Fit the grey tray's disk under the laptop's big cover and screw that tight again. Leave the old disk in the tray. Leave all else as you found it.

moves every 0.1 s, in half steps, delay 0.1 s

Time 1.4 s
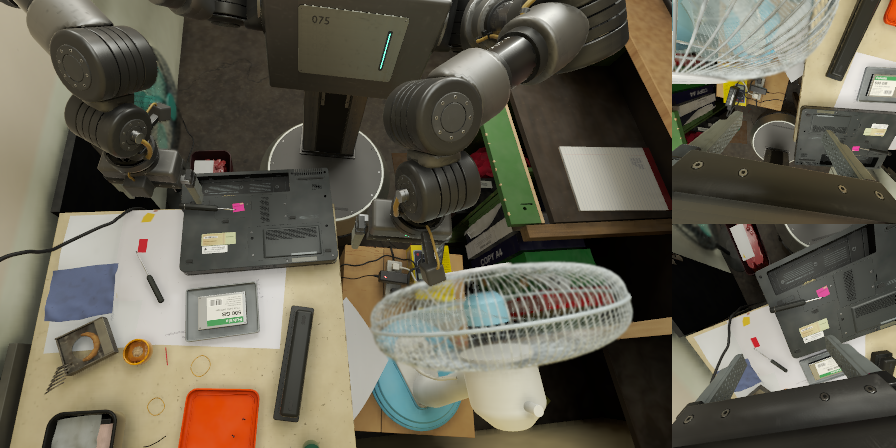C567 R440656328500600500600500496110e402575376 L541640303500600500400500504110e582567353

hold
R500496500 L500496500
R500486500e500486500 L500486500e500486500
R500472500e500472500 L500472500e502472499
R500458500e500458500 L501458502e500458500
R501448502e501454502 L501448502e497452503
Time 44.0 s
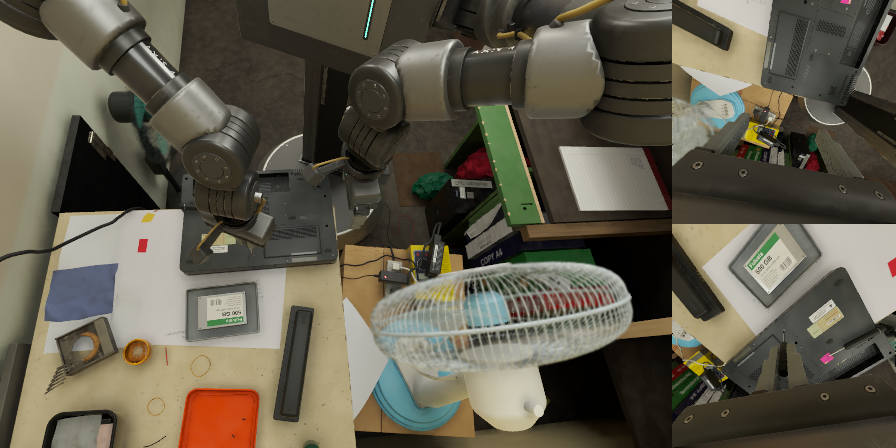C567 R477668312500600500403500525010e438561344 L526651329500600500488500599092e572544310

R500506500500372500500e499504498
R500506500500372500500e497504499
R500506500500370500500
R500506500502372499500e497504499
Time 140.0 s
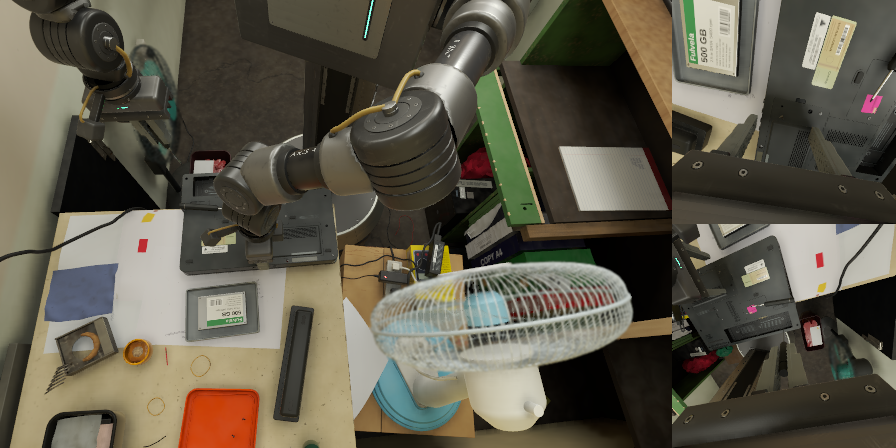C567 R438642350512599501401512495010e382552383 L483688315500600500488500599072e531578309

hold
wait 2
R516508486 L503466501
R533516472499498503500 L508434503500506500492
R545520464500498504500 L520426506500520500500
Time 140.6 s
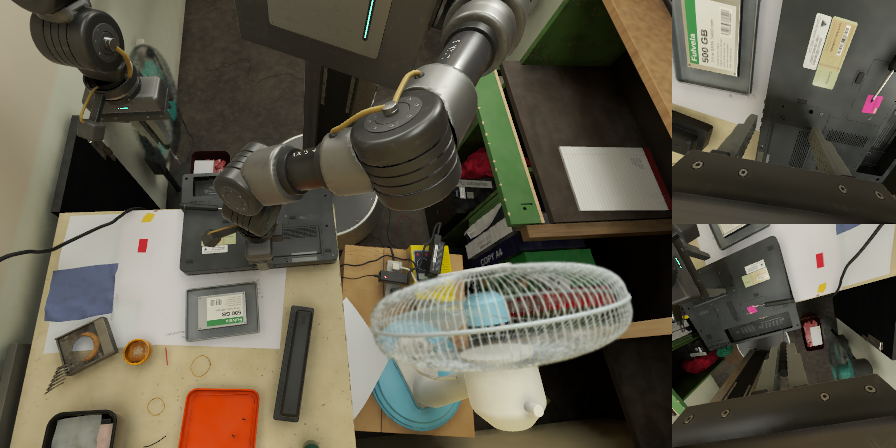C567 R440643349512599501401512495010e385552378 L483684315500600500489500599072e532574309

R546520462500498504500 L539442513500538500485
R543520463499498503500 L553458520500552500500
R541520464499498503500 L564466524500562500492e543448498
R541520464499498503500 L567470527501566497500
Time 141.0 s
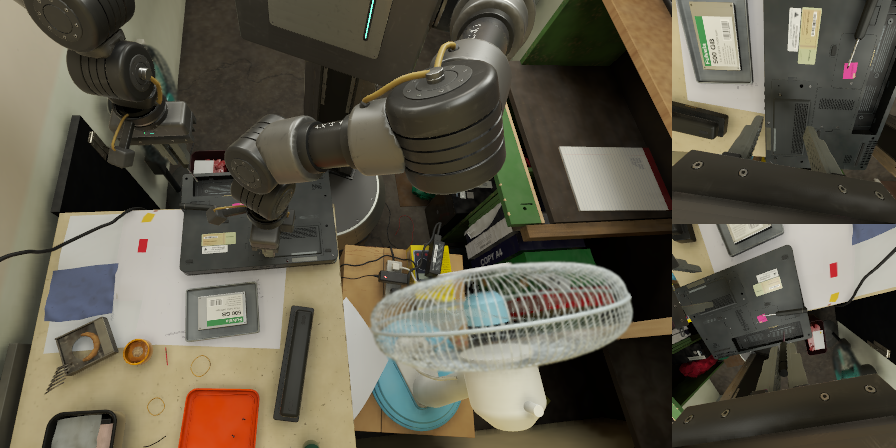C567 R448647342509600502401509493010e392554370 L489673317499600499511501599057e538565309

R541520464497498503500 L567470527501568497493
R543520463497498503500e551506457 L569470526502568499500
R543520463499498503500 L568470524500566500492
R543520465499498503500 L568468524500566500500
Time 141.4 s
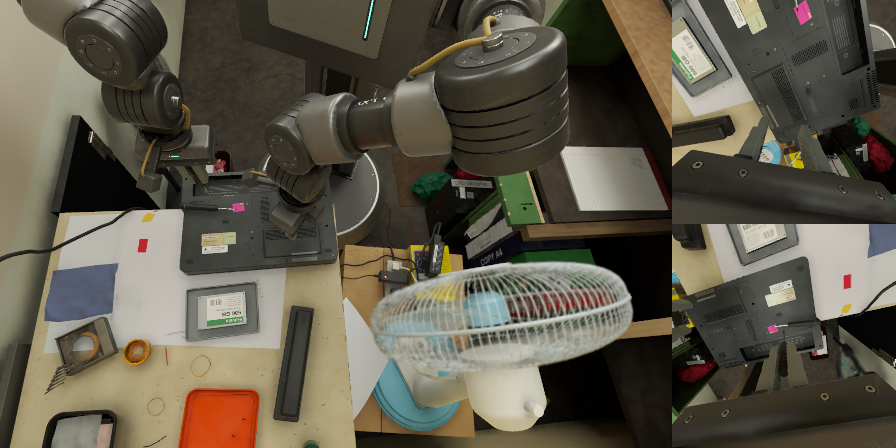C567 R457651334506600501401506492010e405556358 L505666323500600500560500580035e550554309

R542520466499498503500 L567470527499566498493e547460507
R541520464499498503500 L567470527500566500500e548462509
R541520464500498504500 L564472526502564499495
R541520464 L558474522502558499500
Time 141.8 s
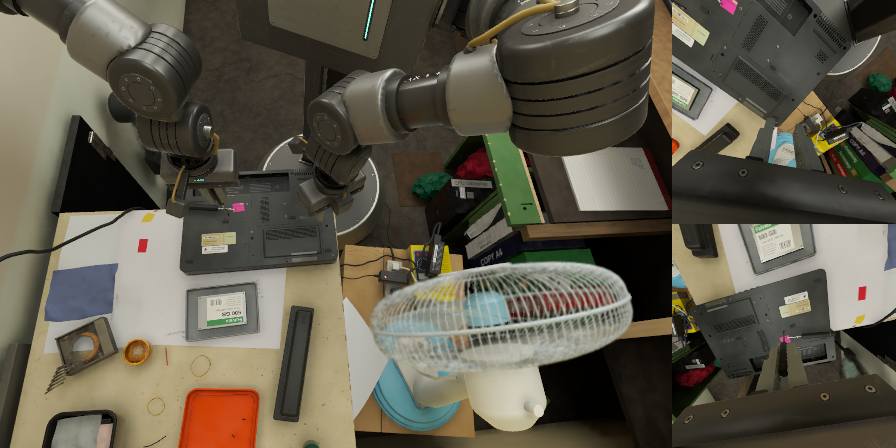C567 R465656327504600501401504490010e415559351 L518660328499600499590501544022e560546310

R543520463497498503500 L549478517499550498500
R541520464497498503500 L534484513499536498500
R540520467 L519490509500522500500
R535518471499498503500 L509496505502510499500
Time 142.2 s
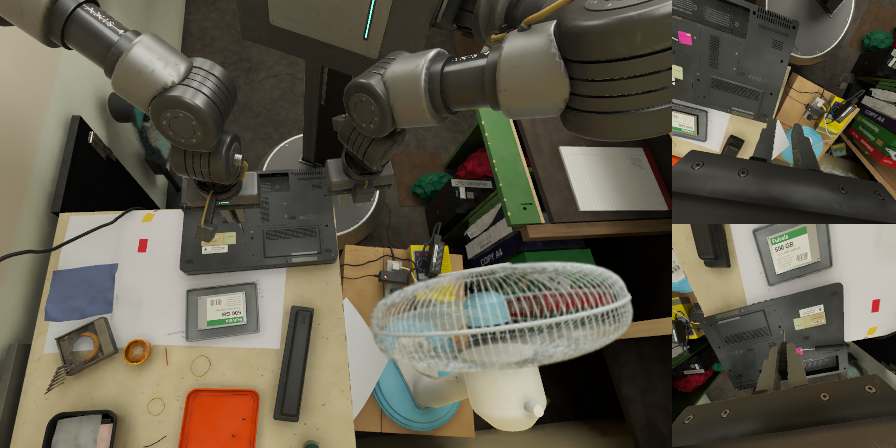C567 R473659320502600500401502489010e423562347 L527657331500600499599500516022e566543311

R530516473 L503498501500502500497
R525510478 L500500500500500500497
R519508483 L500500500500500500497
R513506490
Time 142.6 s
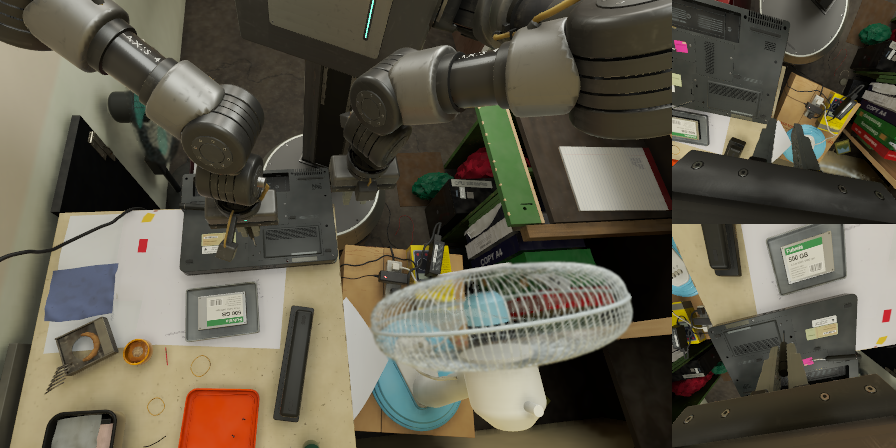C567 R479662315501600500401501488010e432565344 L528656332499600500599501512019e567543311

R506504495501500502500
R504502498
hold
hold
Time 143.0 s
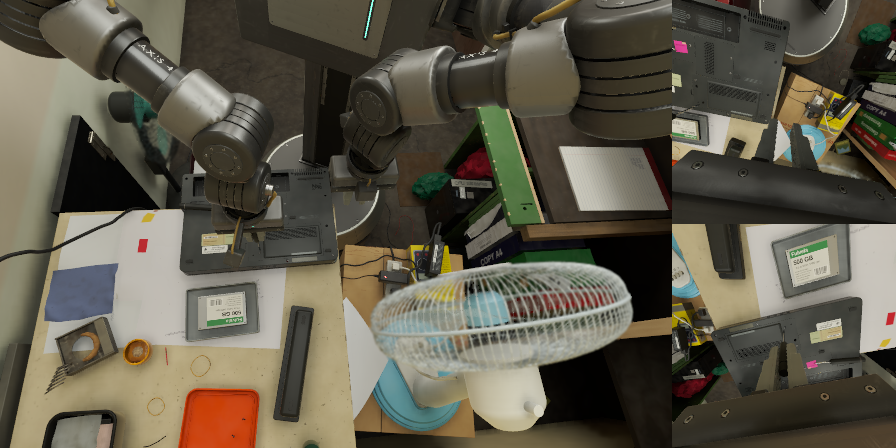C567 R481663313500600501401500488010e435566343 L528656332500600500599500512019e567543311

hold
hold
R501508502
R504516505
R502518505
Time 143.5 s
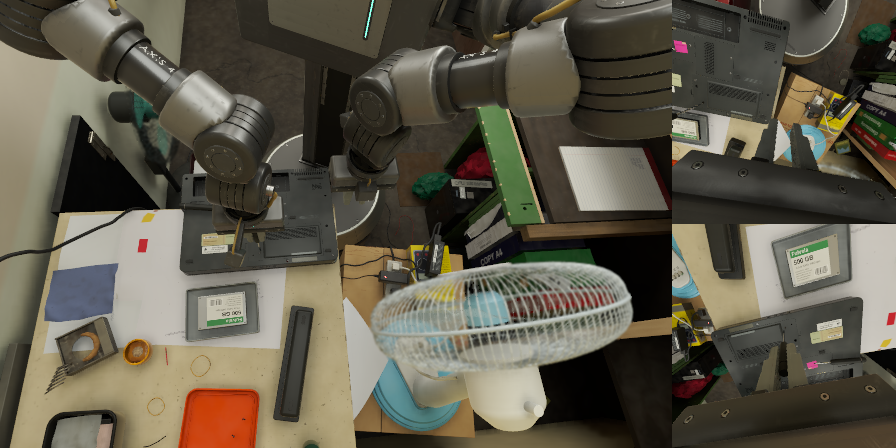C567 R482665314500600501401500488010e435567342 L528656332500600500599500512019e567543311

R501514502
R500512500
R500510500
hold
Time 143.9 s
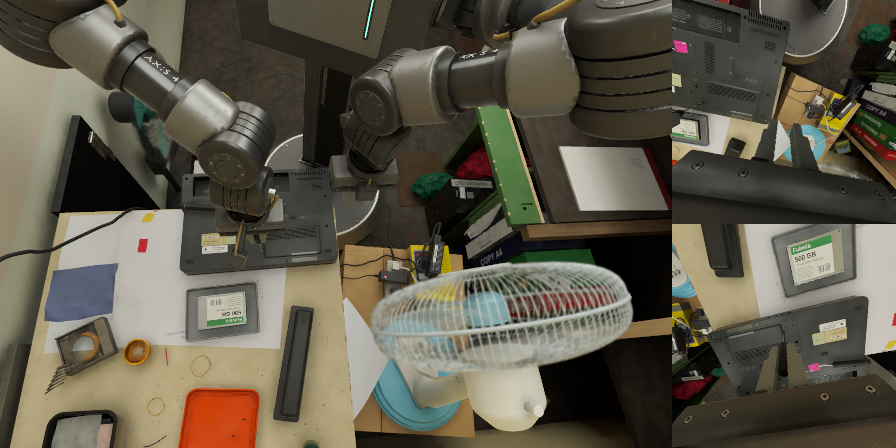C567 R482668314500600501401500488010e435569342 L528656332500600500599500512019e567543311

R500504500
hold
R498502501
hold
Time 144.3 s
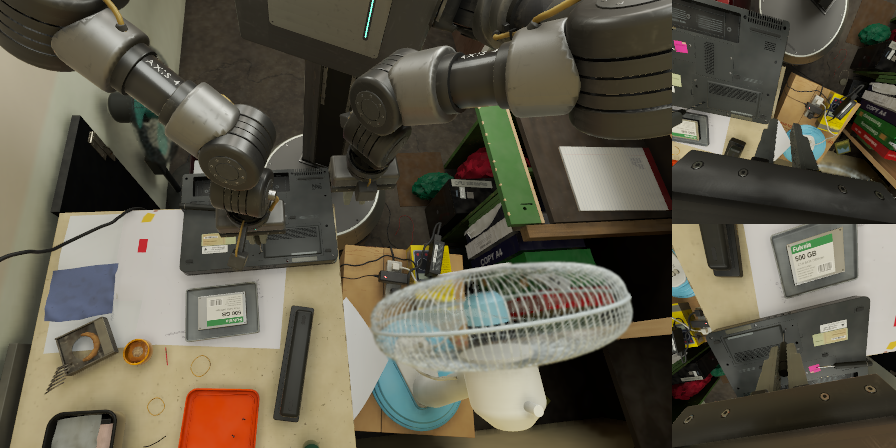C567 R482668314500600501401500488010e435570342 L528656332500600500599500512019e567543311

hold
R498500501
hold
R496500502
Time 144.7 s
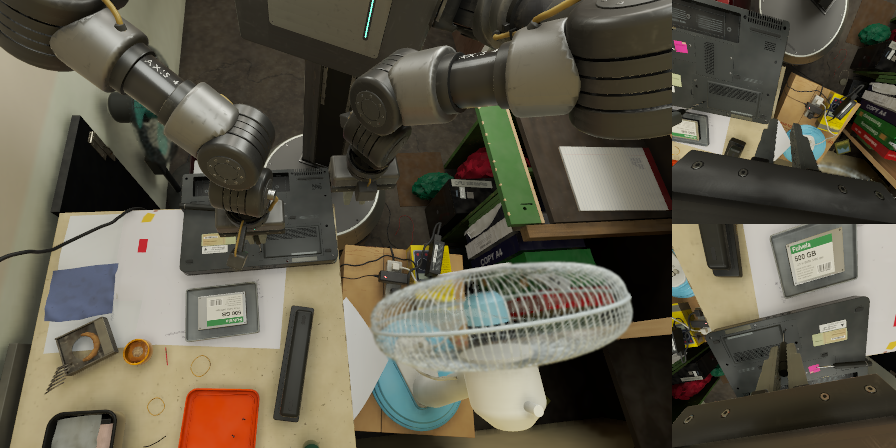C567 R481668314500600500401500488010e435570342 L528656332500600500599500512019e567543311

hold
hold
R497498499
hold
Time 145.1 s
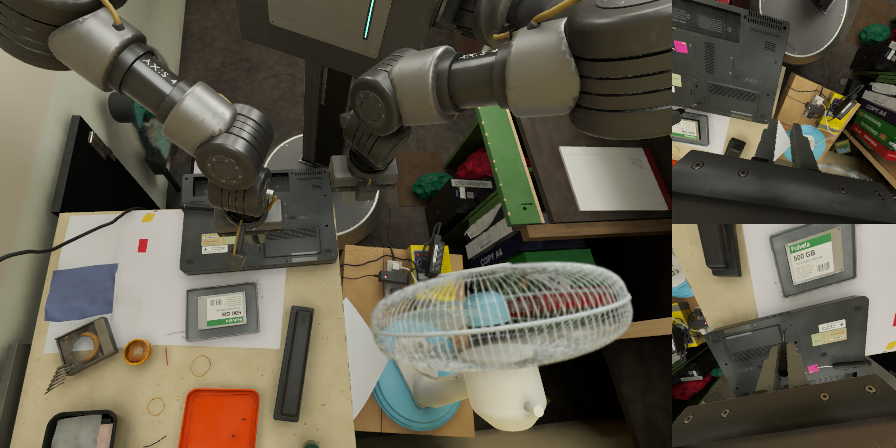C567 R481668314500600501401500488010e434570342 L528656332500600500599500512019e567543311

R496500500
hold
hold
R497500499
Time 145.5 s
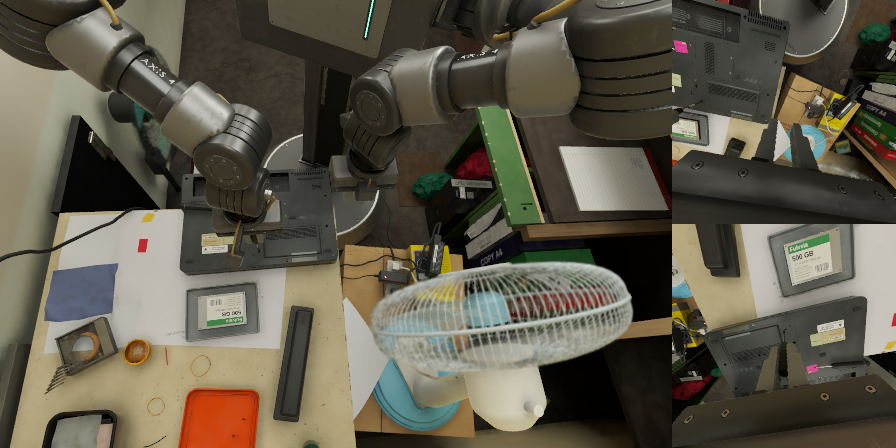C567 R480668314500600501401500488010e434570342 L528656332500600500599500512019e567543311

hold
R497500499
hold
R497500499
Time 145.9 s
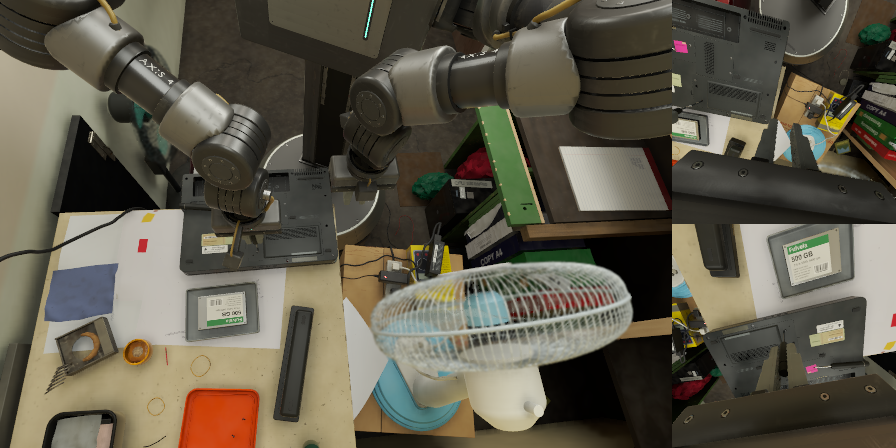C567 R480668314500600501401500488010e434570342 L528656332500600500599500512019e567543311

hold
R497500499
hold
hold
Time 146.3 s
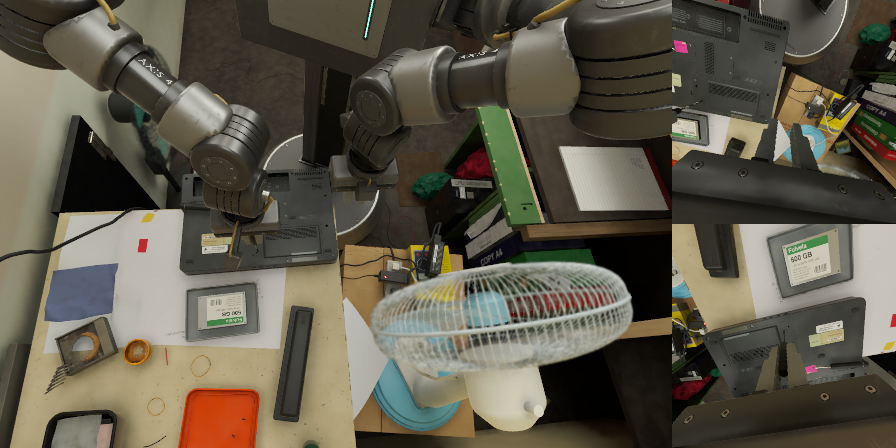C567 R480668314500600501401500488010e433570342 L528656332500600500599500512019e567543311

hold
hold
R499500503
R500496504
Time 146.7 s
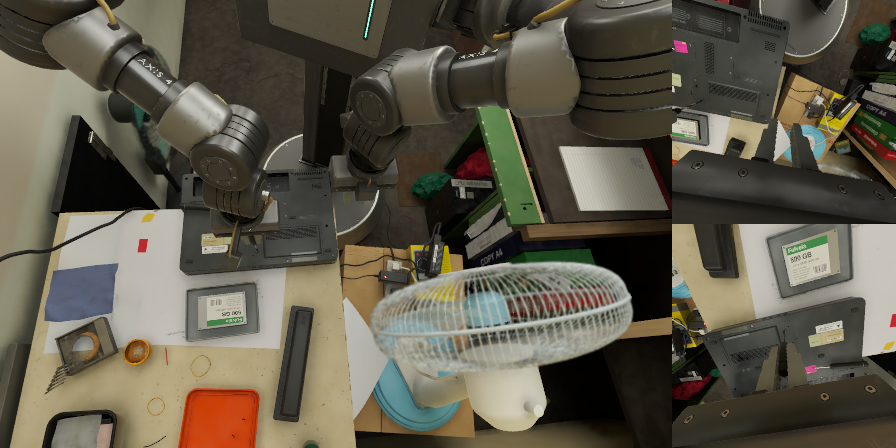C567 R479668314500600501401500488010e433570342 L528656332500600500599500512019e567543311

R499492507
R499486507e498482505
R500480509
R499476512
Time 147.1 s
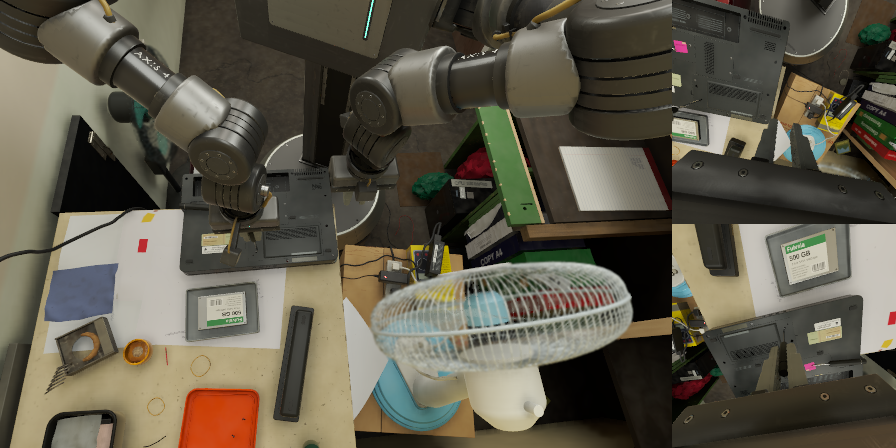C567 R479666315500600500401500488010e433568342 L528656332500600500599500512019e567543311

R499476513
R500484509
hold
hold
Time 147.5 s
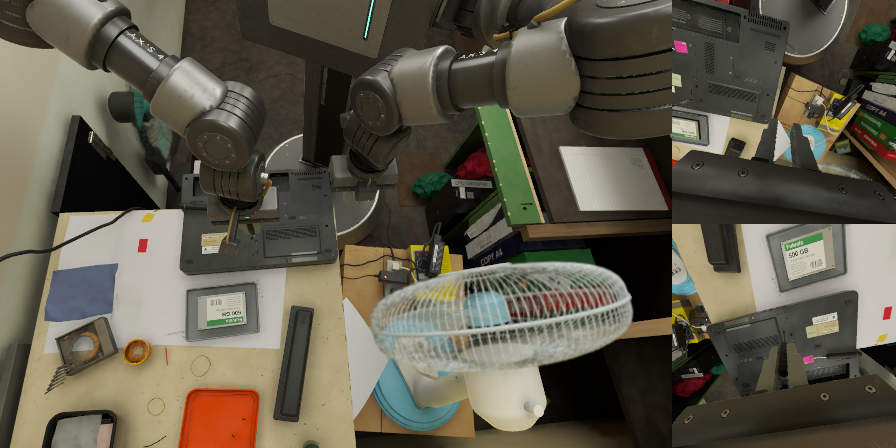C567 R479663317500600500401500488010e432564344 L528656332500600500599500512019e567543311

hold
hold
hold
hold
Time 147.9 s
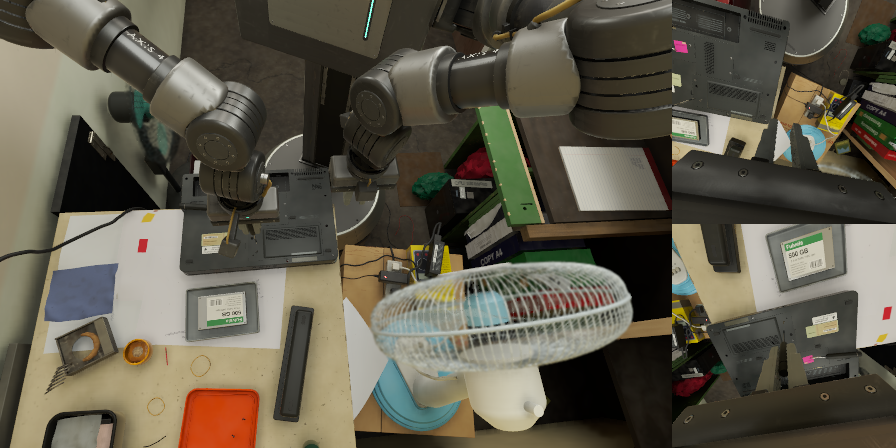C567 R479663317500600501401500488010e432564344 L528656332500600500599500512019e567543311

hold
R496496500 L495502498500496500500
R476470500 L467514486505482506500
R451446503 L436528474511466515500e511558466
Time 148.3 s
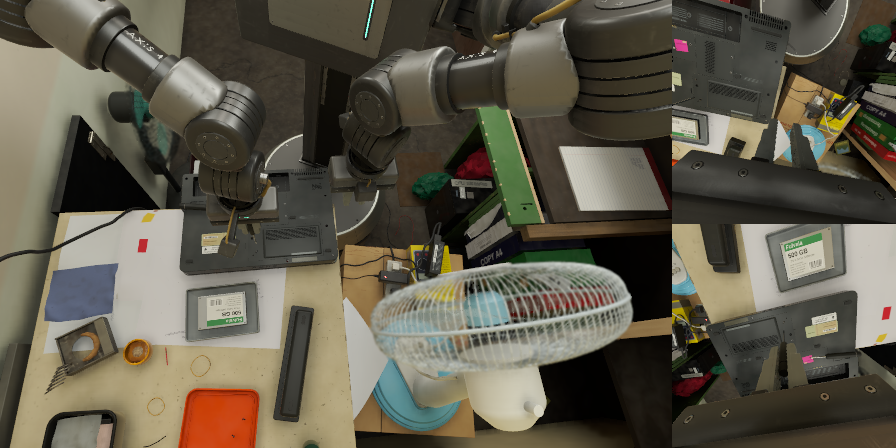C567 R478661317500600500401500488010e430563345 L526657331498600501599502516019e567545310

R421446514500502500500 L418536465516454517500e515574460
R400464527500504500500 L415536462518452516500
R385478541500506500500 L415534462518452516500
R375482550500506500500 L413534463518454516497
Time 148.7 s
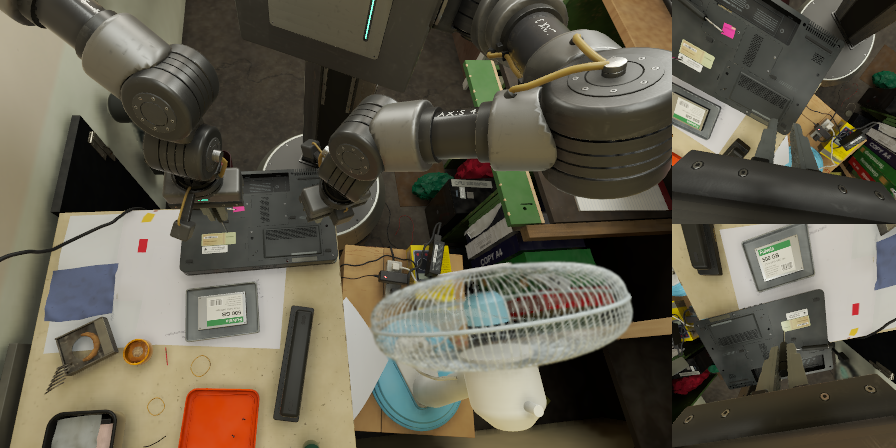C567 R459652321500600500400500491010e413556354 L509664323485598510588508548019e568559303

R375486550500506500500e398484570 L415534464520454515500
R379486548502506499500e405486576 L417536463524454513500
R390488543503506501500e418490572 L417536463525456513500
R407490538e435496565 L423536465523460512500
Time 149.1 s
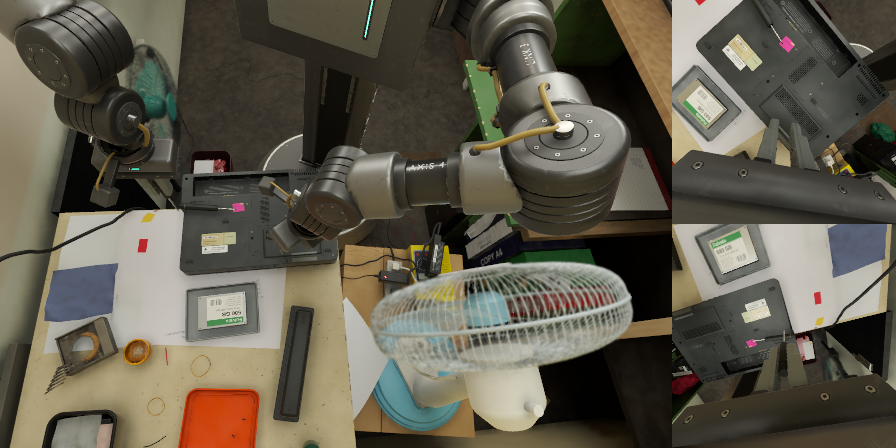C567 R434649331500600500400500495010e393554368 L492672316472594519568505573016e565573300

R433492526501504502500 L436536476518468510500
R457494517 L454538490511480506500
R482496508 L470538501506490504500
L478536505
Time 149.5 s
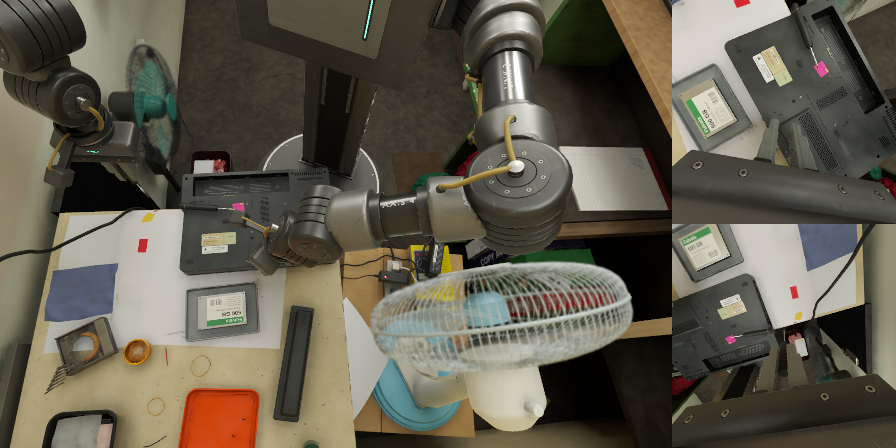C567 R424648335500600500400500497010e387554375 L482678313465591523556500583016e562582299

L486532508
L490526507
R500500500 L494518505
L495510504500500500500
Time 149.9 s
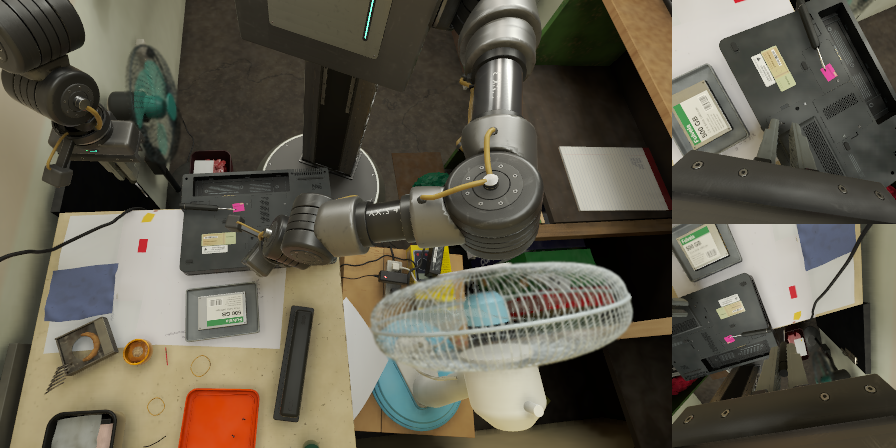C567 R424648335500600500400500497010e386554376 L479685314464591523555500584016e558588299

hold
L500502500
hold
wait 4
L500500500487526499500e475480507
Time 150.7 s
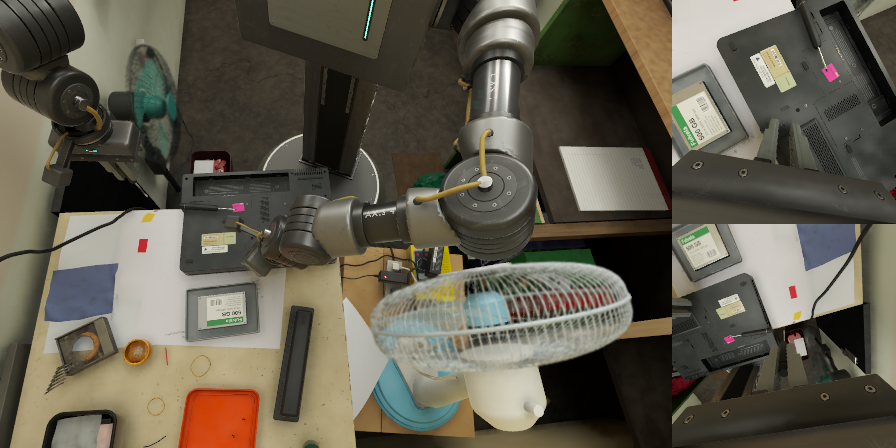C567 R424648335500600500400500497010e386554376 L479685314464591523555500584016e557589299

L497502499473550499500
L495502498468564497500
L497504499470566496500
L498502496472568495500
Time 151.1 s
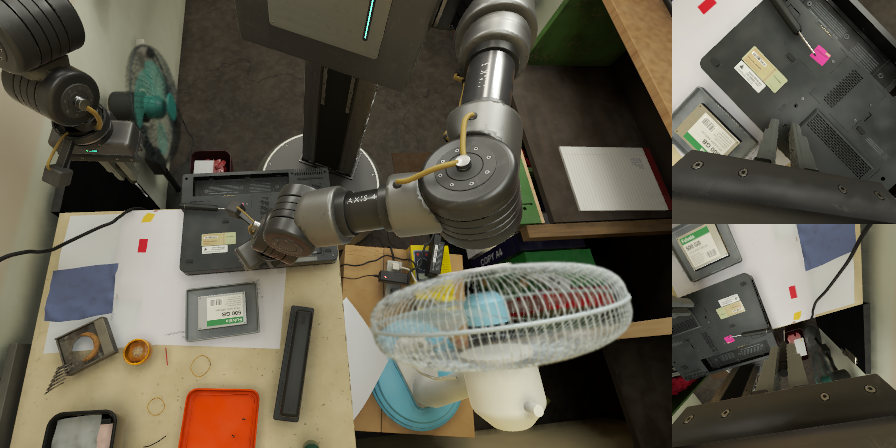C567 R424648335500600500400500497010e386554376 L479686314474595517583513555016e548583302

L500502496473568494500e454480519
L498502496475568494500e457492517
L497502497476568491500e458492519
L497502499478570490500e456496520
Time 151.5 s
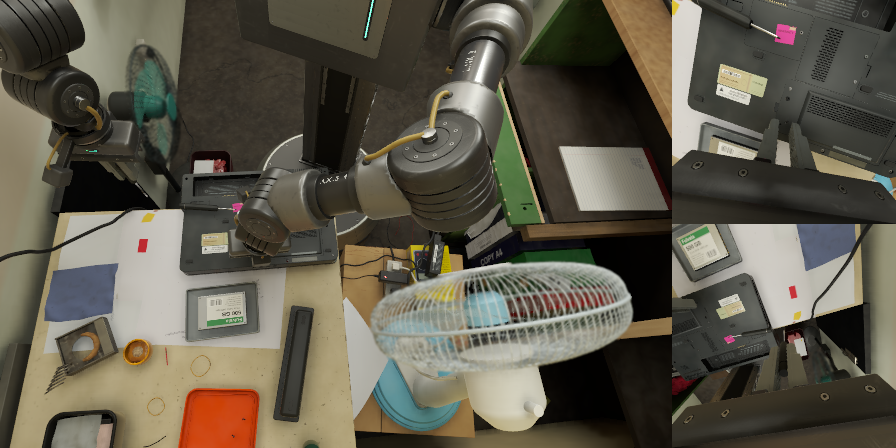C567 R424648335500600500400500497010e386554375 L478686313483598511598515514016e541580304

L497502499480570489500e458500519
L497502497483568488500e464508516
L499504498487564486500e463508519
L499506498491550489500e470510516
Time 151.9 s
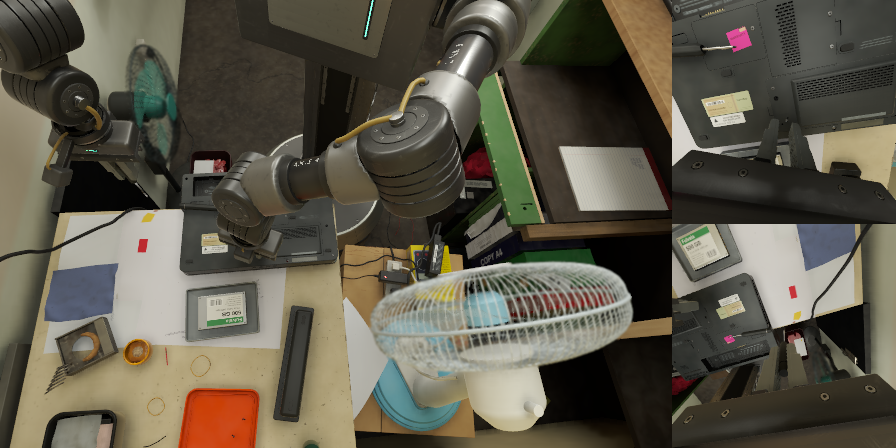C567 R424649335500600500400500497010e386554375 L478687313496600503592505460016e531581309

L499508498492536493500
L500510500497518497500
L502508499
L502504499500500500500
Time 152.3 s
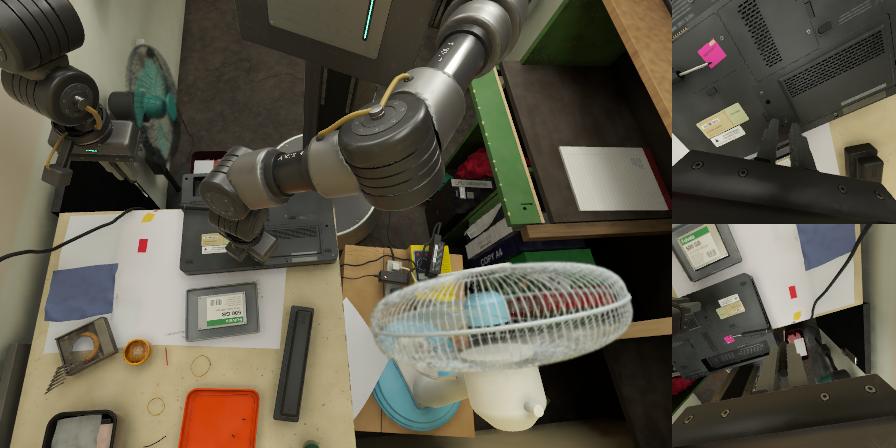C567 R424648335500600500400500497010e386554376 L478689312500600500584500445016e528582311

L500502500
hold
hold
hold
hold
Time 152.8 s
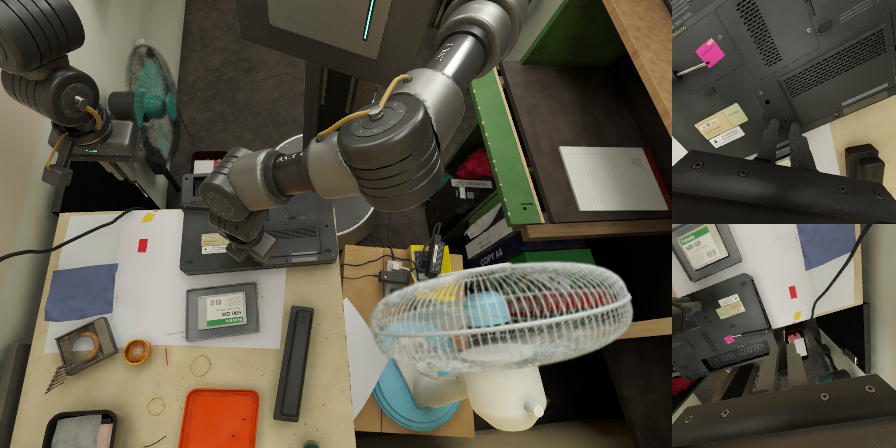C567 R424648335500600500400500497010e386554376 L478689312500600500584500446016e527582311

hold
L499502498500500500497
L499504498
L499506498
L500506500
L500504500
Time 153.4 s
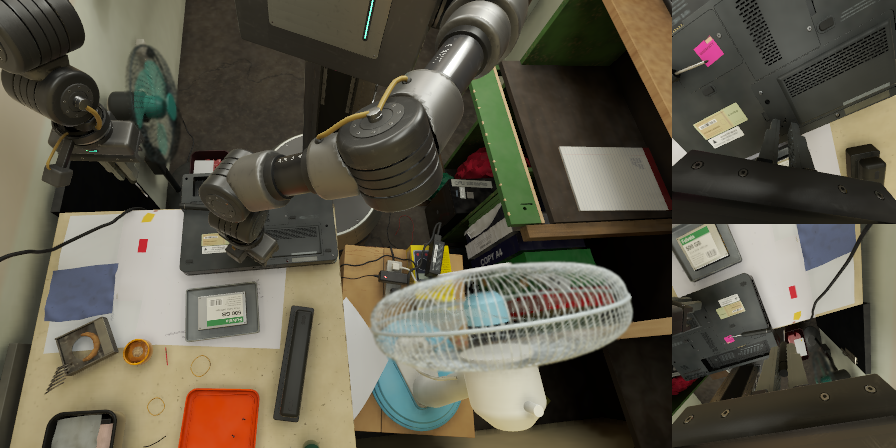C567 R424648335500600500400500497010e386554376 L478690312500600500584500446013e527583311

L500504500
hold
hold
L500500500
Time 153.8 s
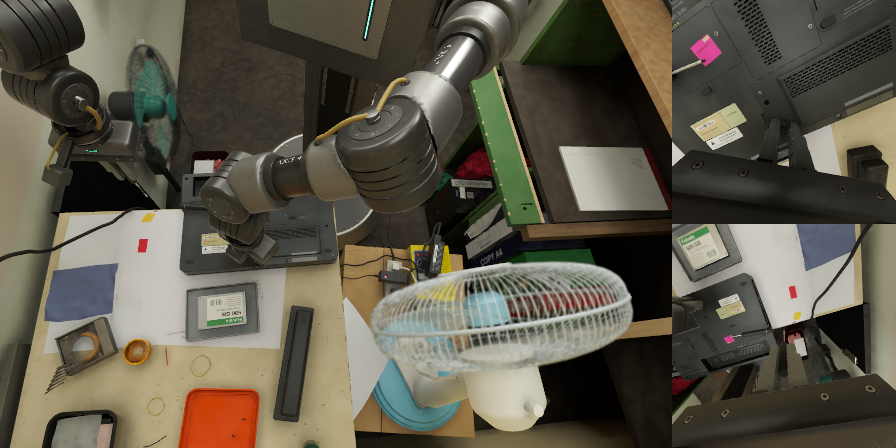C567 R424648335500600500400500497010e386554376 L478691312500600500584500446013e527583311

hold
hold
hold
hold
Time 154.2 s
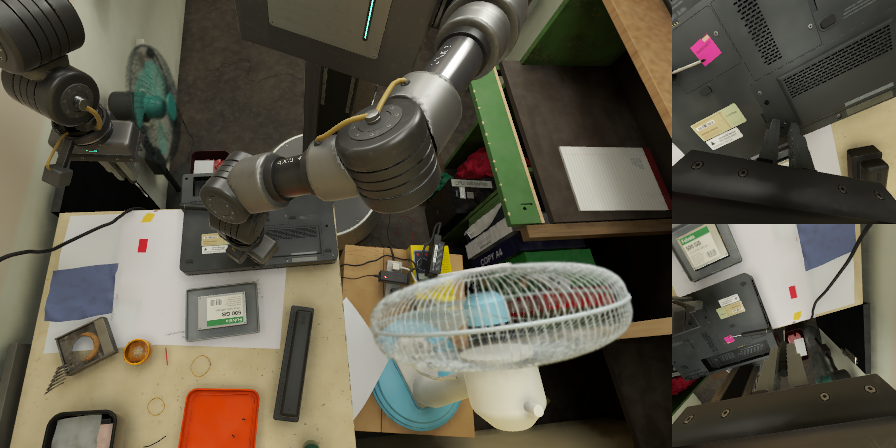C567 R424648335500600500400500497010e386554376 L478691312500600500584500446013e527583311

hold
hold
hold
hold
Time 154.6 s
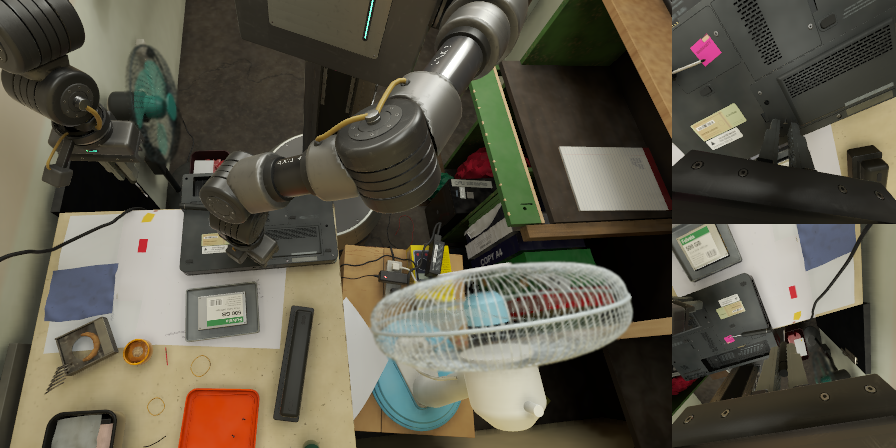C567 R424648335500600500400500497010e386554376 L478691312500600500584500446013e527583311

hold
hold
hold
hold
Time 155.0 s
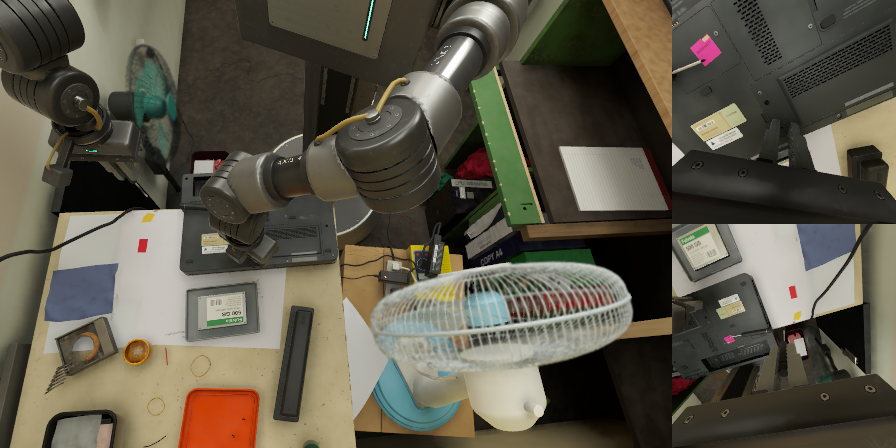C567 R424648335500600500400500497010e386554376 L478691312500600500584500446013e527583311

hold
hold
hold
hold
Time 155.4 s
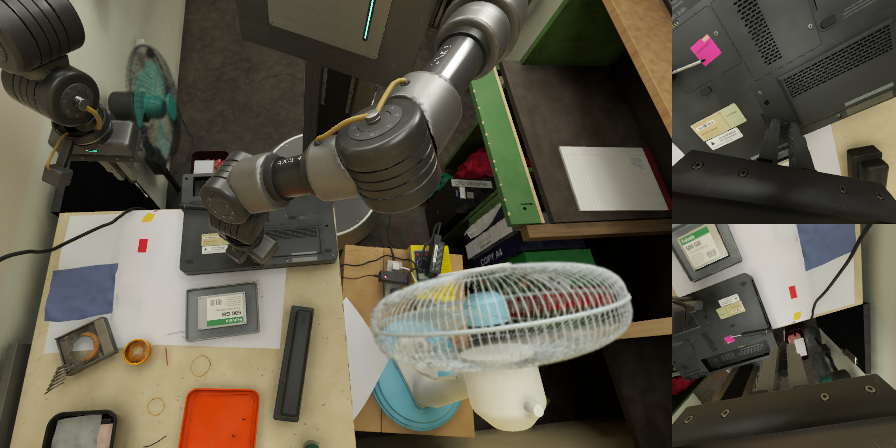C567 R424648335500600500400500497010e386554376 L478691312500600500584500446013e527583311

hold
hold
hold
hold
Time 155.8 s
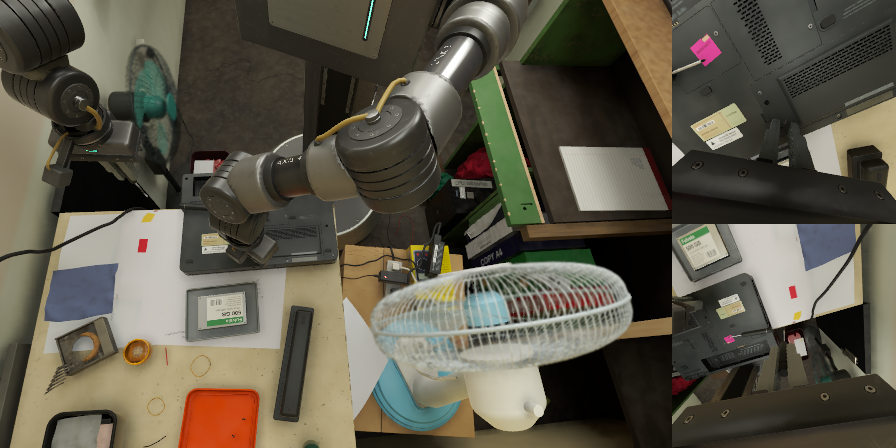C567 R424648335500600500400500497010e386554376 L478691312500600500584500446013e527583311

hold
hold
hold
hold
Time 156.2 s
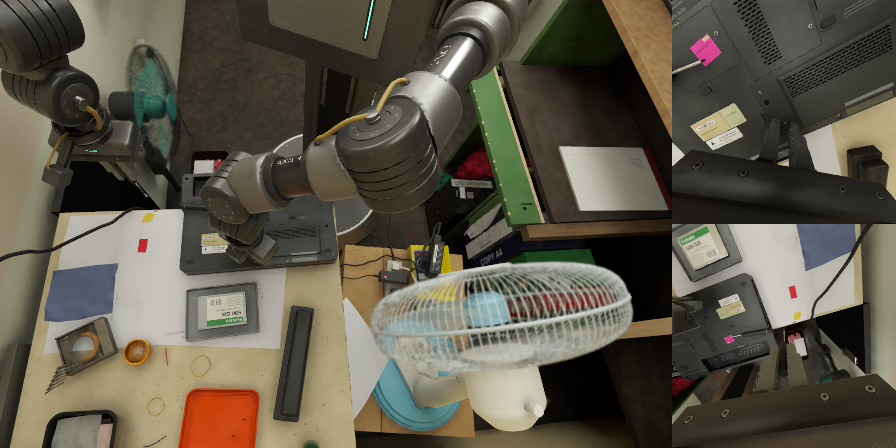C567 R424648335500600500400500497010e386554376 L478691312500600500584500446013e527583311

hold
hold
hold
hold
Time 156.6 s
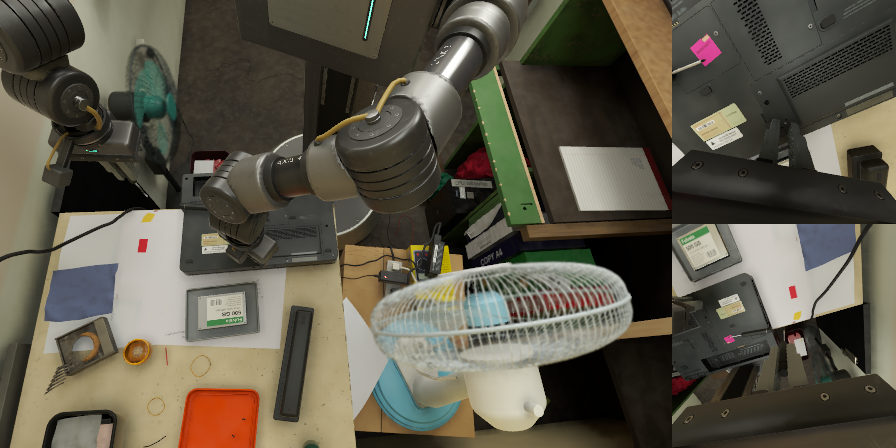C567 R424648335500600500400500497010e386554376 L478691312500600500584500446013e527583311

hold
L500502500500500500496
hold
hold
hold
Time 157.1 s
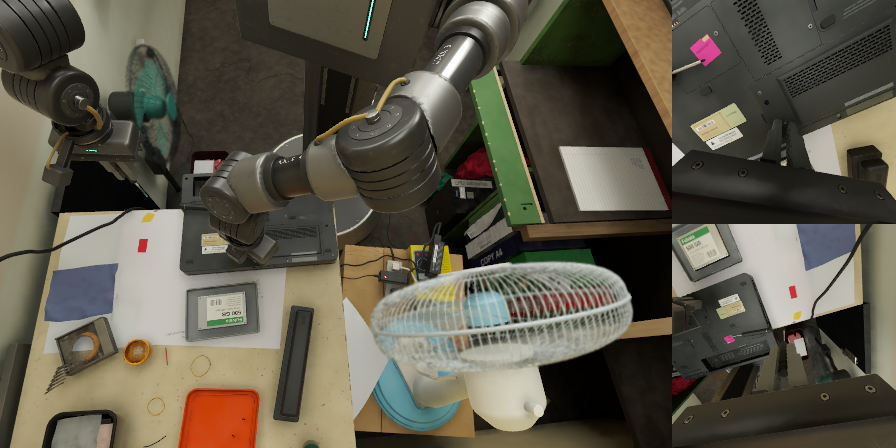C567 R424648335500600500400500497010e386554376 L478691312500600500584500446008e527583311

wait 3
L500502500500500500503
L500502500500500500503
L500502500500500500503
L500502500500500500495
hold
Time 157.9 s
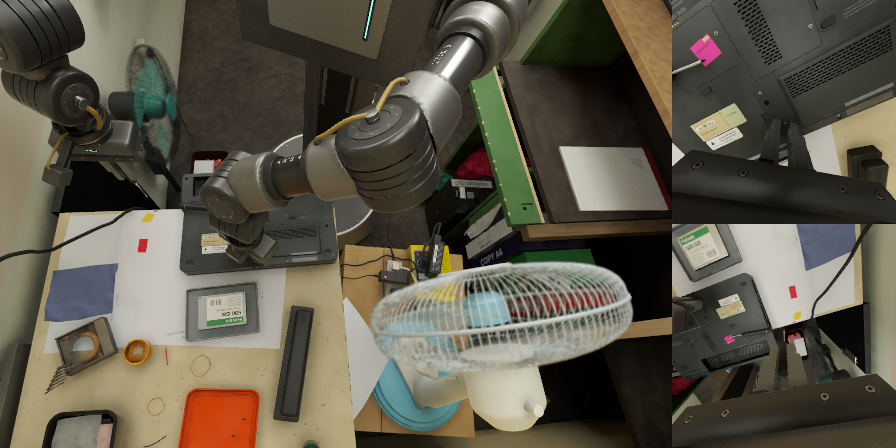C567 R424648335500600500400500497010e386554376 L477691312500600500584500446005e527583311

hold
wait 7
L500494500
L500488500499502503500
L498484501493506508500
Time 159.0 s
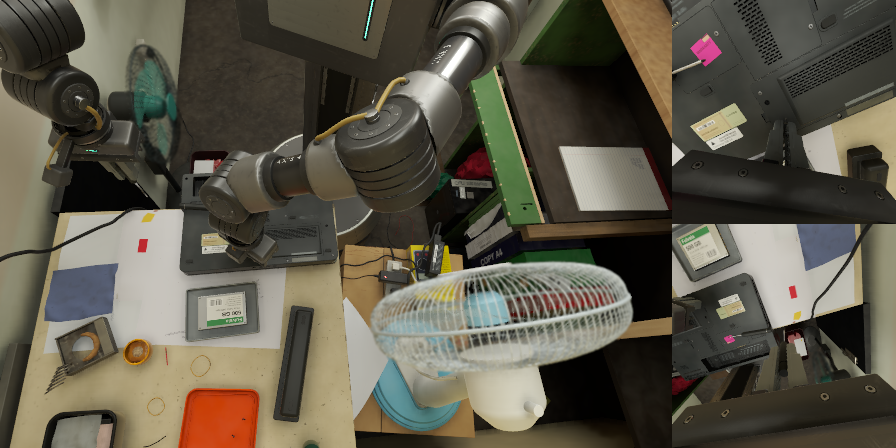C567 R424648335500600500400500497010e386554376 L477690312500600500584500446005e527583311

L496486502487512515500
L494488501480516520500
L493490499478518523500
L489490500476520524500
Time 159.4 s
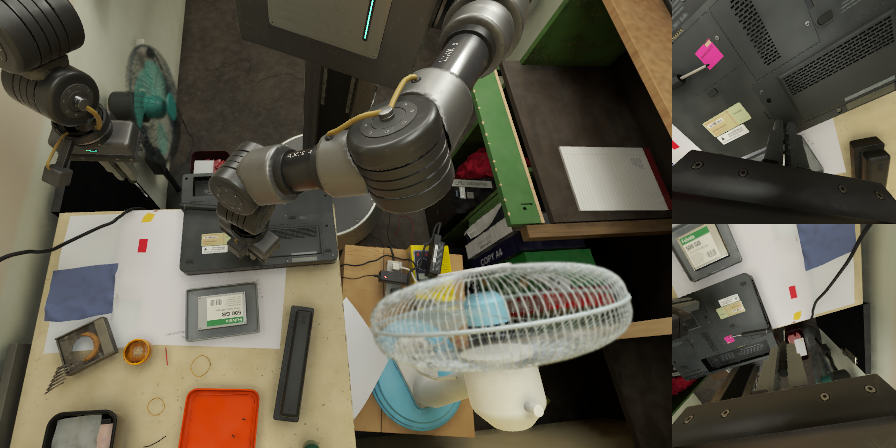C567 R424648335500600500400500497010e386554376 L476687312489599490579503438005e532579309

L492490501475520522500
L492492501473520523500
L493492503474518525500
L494494505477518526500e533526481
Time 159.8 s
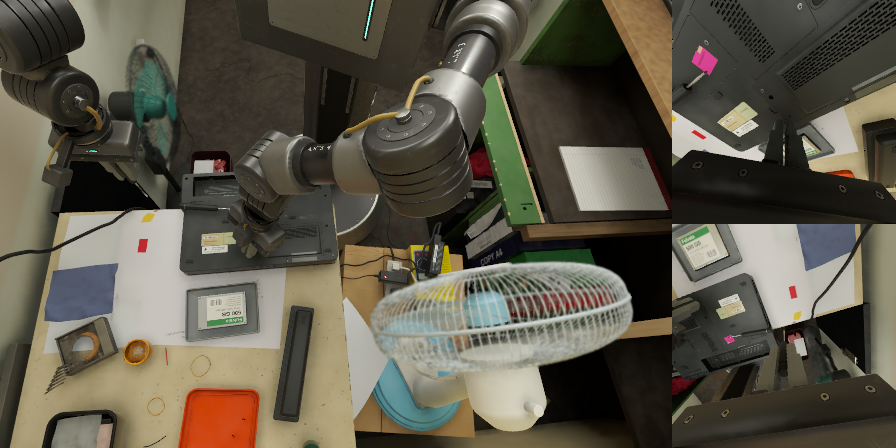C567 R424648335500600500400500497010e386554376 L475686312473594477570502429005e534579308

L494496505479518527500e549544473
L494500505480518529500e559556471
L494502507481518531500e570566471
L498502510481518531500e597592467
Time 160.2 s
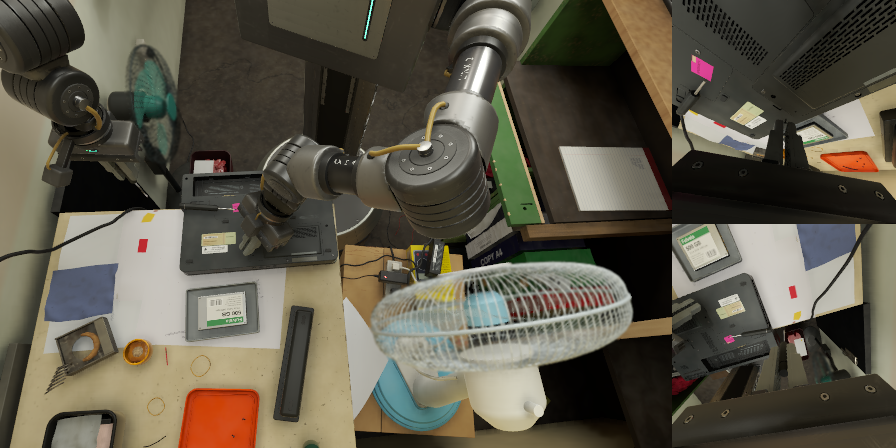C567 R424648335500600500400500497010e386553375 L473685313451581467559503419005e546589302

L500502511481518531500e616614476
L500502511482516532500e620620488
L500500509480516533500e613626506
L501500506481514531500e595624521
